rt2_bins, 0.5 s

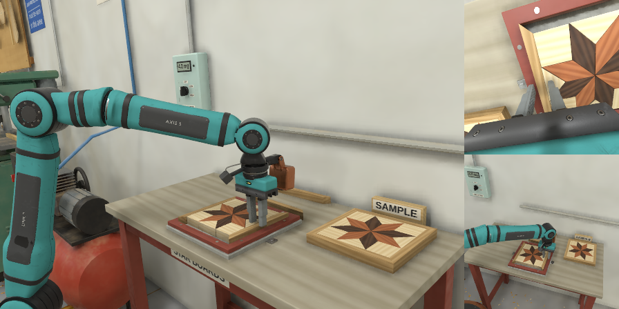R 700 -259 899, 0 0 -100, -41 91 0, 26. Camera 397 -1138 1291, 26 94 -22, 96 -29 -7

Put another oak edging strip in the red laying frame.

0 154 153 136 133 121 82 182
